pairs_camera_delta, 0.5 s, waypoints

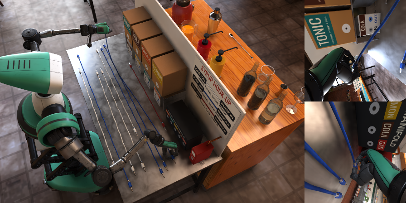R 120 333 1425, 23 96 17, 89 -28 35, 1, tips 19 35 107, 19 60 108, 6 43 65, -10 41 58, -21 41 52. L -337 -523 1791, 1 -37 93, -100 -1 1, 3, tips 18 -34 107, 18 -59 108, 6 -45 63, -10 -43 56, -22 -42 51. Base. Camera 2192, 0 -56 -83

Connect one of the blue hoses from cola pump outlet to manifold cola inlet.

R: position x=-28 y=-65 z=-70 rotation rx=-1.1 ry=-2.3 rz=-14.0 grip=-1 thumb thumb_x=-1 thumb_y=+12 thumb_z=-8 index index_x=+1 index_y=-12 index_z=-7 middle middle_x=+0 middle_y=+1 middle_z=-3 ring ring_x=-1 ring_y=+3 ring_z=-3 little little_x=+0 little_y=+1 little_z=-3 | L: position x=-1 y=+0 z=+0 rotation rx=+0.0 ry=+0.0 rz=+0.0 grip=-3 thumb thumb_x=+1 thumb_y=-11 thumb_z=-6 index index_x=+2 index_y=+10 index_z=-6 middle middle_x=+0 middle_y=+0 middle_z=+0 ring ring_x=+0 ring_y=+0 ring_z=-1 little little_x=+0 little_y=+0 little_z=+0 | base forward=+0 left=+0 turn_left=+0.0
